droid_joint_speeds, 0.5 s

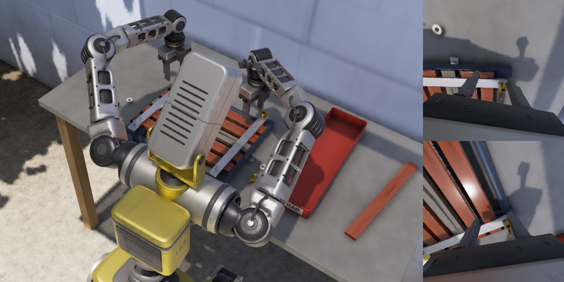R joints 119 2 -114 63 -54 85 -22, 500 9 908, 0 1 -100, 97 -25 0, 60. L joints -50 139 44 73 123 -84 -86, 516 330 908, 0 0 -100, 97 -25 0, 60. Torso joints 238. Base. Camera -589 -440 1992, 60 33 -73, 52 -85 4

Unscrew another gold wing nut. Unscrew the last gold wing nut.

[-0.05, 0.04, -0.02, -0.11, -0.03, 0.04, -0.13, 0.45, -0.11, 0.16, 0.05, -0.18, 0.05, 0.00, -0.01, 0.45, 0.000, 0.000, 0.000, 0.000]
